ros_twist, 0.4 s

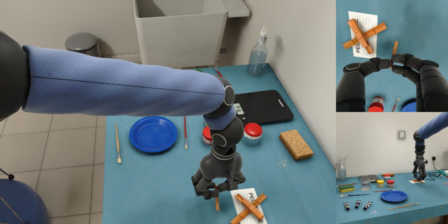R 511 -945 48, 1 -2 -100, -75 66 -2, 1, tips 0 -13 158, 15 9 159, -15 11 160. Camera 77 -1113 817, 55 44 -71, 62 -79 -1

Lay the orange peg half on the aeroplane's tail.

twist: {linear: {x: 0.056, y: -0.049, z: 0.055}, angular: {x: -0.19, y: -0.14, z: -0.95}}
gripper: {position: 0.000}
thumb: {thumb_x: 0.000, thumb_y: 0.000, thumb_z: 0.000}
index: {index_x: 0.000, index_y: -0.002, index_z: -0.001}
middle: {middle_x: 0.000, middle_y: -0.003, middle_z: 0.000}
